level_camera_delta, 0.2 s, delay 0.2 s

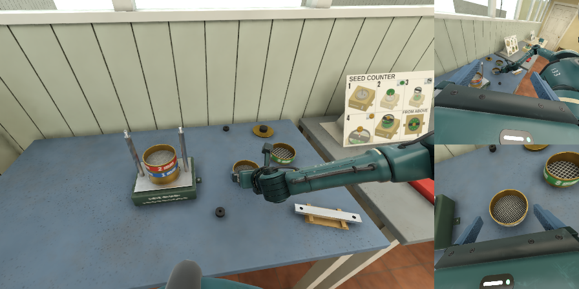R 109 484 429, -10 64 76, 99 0 13, 110. L -297 59 85, 77 16 61, 62 3 -79, 110. Base. Head -8 40. Camera 550, 0 64 77, 100 0 0

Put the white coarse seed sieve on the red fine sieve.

R500520521500500501500 L500500500
